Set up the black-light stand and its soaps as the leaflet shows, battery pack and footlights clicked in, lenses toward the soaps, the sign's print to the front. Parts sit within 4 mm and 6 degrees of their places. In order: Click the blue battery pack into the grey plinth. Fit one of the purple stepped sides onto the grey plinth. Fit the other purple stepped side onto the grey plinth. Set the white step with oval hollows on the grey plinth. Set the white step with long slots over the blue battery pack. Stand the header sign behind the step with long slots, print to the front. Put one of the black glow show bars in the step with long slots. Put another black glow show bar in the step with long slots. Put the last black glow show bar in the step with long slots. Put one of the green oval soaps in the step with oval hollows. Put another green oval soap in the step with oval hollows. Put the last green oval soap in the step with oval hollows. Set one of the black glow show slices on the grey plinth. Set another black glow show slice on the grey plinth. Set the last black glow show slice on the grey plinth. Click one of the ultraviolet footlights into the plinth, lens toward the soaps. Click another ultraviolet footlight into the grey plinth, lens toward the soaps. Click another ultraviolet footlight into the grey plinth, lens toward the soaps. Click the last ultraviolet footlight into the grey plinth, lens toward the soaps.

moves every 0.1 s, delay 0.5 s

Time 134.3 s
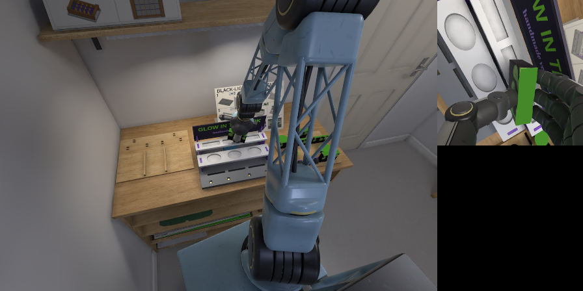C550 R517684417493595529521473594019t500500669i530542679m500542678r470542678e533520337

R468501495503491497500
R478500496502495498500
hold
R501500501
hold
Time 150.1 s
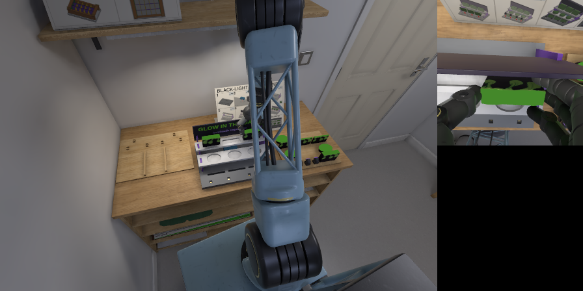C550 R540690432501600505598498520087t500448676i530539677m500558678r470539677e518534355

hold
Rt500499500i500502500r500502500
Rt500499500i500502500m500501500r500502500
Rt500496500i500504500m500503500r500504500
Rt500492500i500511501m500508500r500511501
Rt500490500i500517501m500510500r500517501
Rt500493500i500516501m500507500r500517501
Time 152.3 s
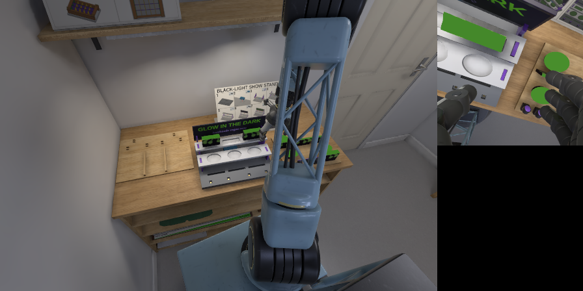C550 R566683419500600509585495553103t500437676i530560678m500563678r470560678e536525345

R542504488503483498500
R543505490503483498500
R543507492503483498500
R545508494503482498500
R547509495503481497500
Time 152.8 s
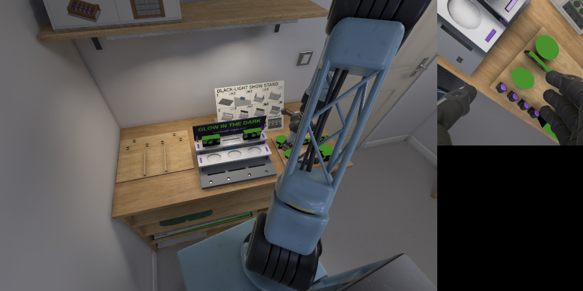C550 R589684409499599513562490577101t500437676i530560678m500561678r470560678e554524338

R550511498504480497500
R553514500504479496500
R555515501504478496500
R554517502504480496500
R550518501504484496500
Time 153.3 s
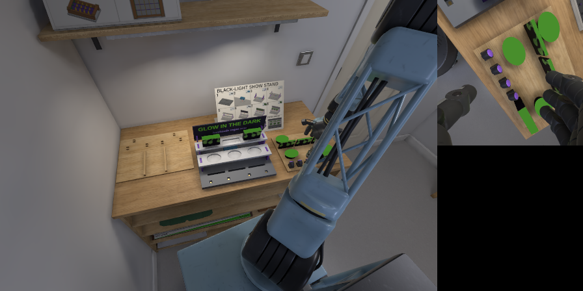C550 R613687404498598518532484593100t500437676i530560678m500561678r470560678e574527333

R534519501503490497500
R518518501502495499500
R506512501501498499500
R502504500
hold
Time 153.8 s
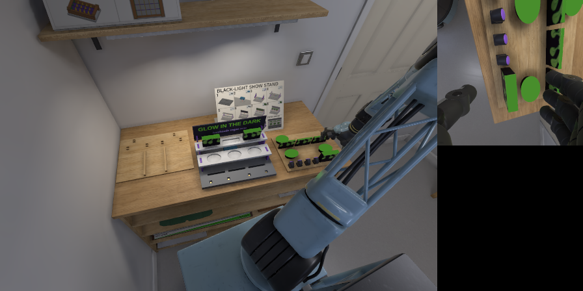C550 R641696405497597523494477597100t500437676i530560678m500561678r470560678e599539327

hold
Rt500512500i500488500m500490500r500488500
Rt500531500m500488500
Rt500529501
Rt500527500m500495500
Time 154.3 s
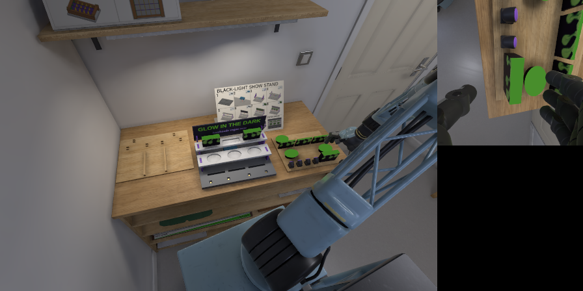C550 R649702405497597525486475596100t500437676i530560678m500561678r470560678e609547326

Rt500525498i500499500
Rt500525497
Rt500522496
hold
hold
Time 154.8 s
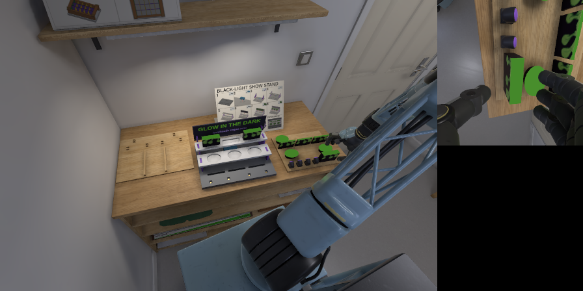C550 R649702405497597525486475596065t500462677i530549678m500550678r470549678e609547326

hold
hold
R498507500
R498514499499499500500
R498520499
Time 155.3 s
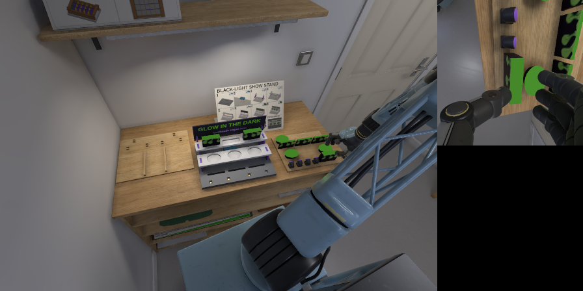C550 R649702405497597525486475596035t500491674i530549678m500549678r470549678e609547326

R499522500500500500500
R500520500
R500516500
R500509500
hold
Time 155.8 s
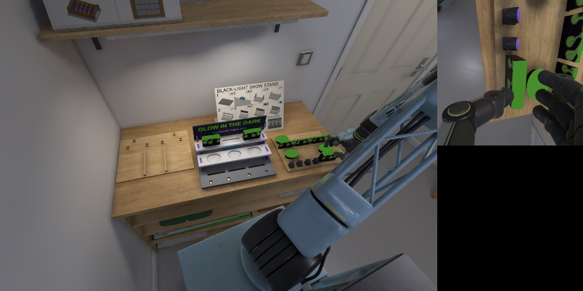C550 R648706404497597524485476596033t500493673i530549678m500549678r470549678e610548327

hold
hold
Rt500512492i500494500m500493500r500494500
hold
Rm500495500
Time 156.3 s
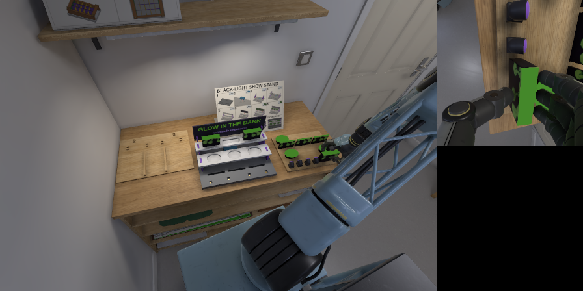C550 R648714404497597524485476596033t500493673i530549678m500549678r470549678e614554330

Rt500507496i500497500m500497500r500496500
Rt500509495i500495499m500495499r500494499
Rt500510495i500493499m500493499r500492498
Rt500510496i500491499m500491499r500490498
Rt500511496i500490498m500489498r500489497
Rt500511496i500488498m500487498r500488498
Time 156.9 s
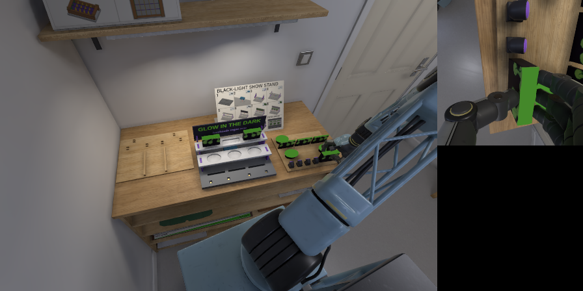C550 R648714404497597524485475596020t500501667i530545678m500545678r470545678e614554330

hold
hold
hold
R498486500t500504494i500498500m500498500r500498500
R494471499i500497500m500497500r500497501
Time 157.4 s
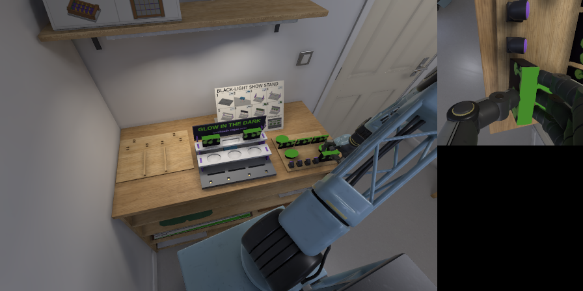C550 R648714404497597524485476596018t500502669i530544678m500544678r470544678e614554330

R480461497i500496500m500496500r500496501
R465459495i500494500m500494500r500494501
R454460494501499500500t500504495i500493499m500493499r500492499
R448462492502499501500i500492499m500492499r500492498
R446464492
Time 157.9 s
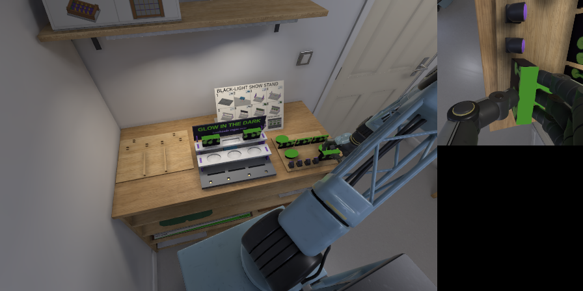C550 R647710404497597524485476596020t500501669i530544678m500544678r470544678e612553329

R446464493501500501500
R445465494501499501500
R445465493502499501500
R444468495
R442471498
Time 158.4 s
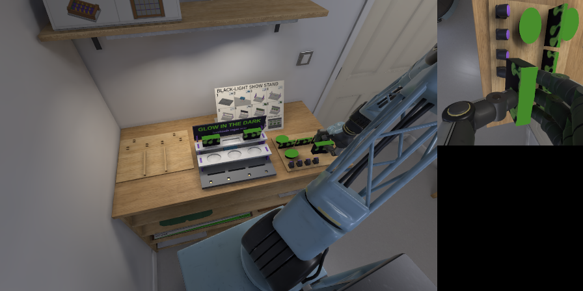C550 R626689402497596527485473595019t500499666i530542678m500542678r470541678e596534322

R440476503501499501500
R440480505502498502500
R441485508
R442490511501500501500
R442494514501500501500
